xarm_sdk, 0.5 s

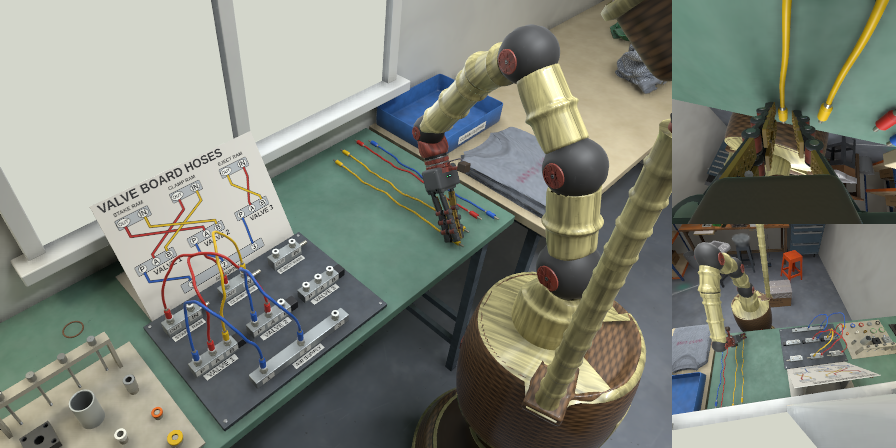R 324 -147 26, -54 36 -76, -24 -93 -27, 22. Base. Camera 23 892 1049, 39 -61 -69, -84 -54 -1
arm.set_servo_cartesian([324.3, -146.6, 25.7, -160.6, 36.0, -2.9])
arm.set_gripper_position(141)
base.move(0.0, 0.0, 0.0)

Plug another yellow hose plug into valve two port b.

arm.set_servo_cartesian([323.9, -145.6, 24.8, -160.3, 36.0, -2.8])
arm.set_gripper_position(0)
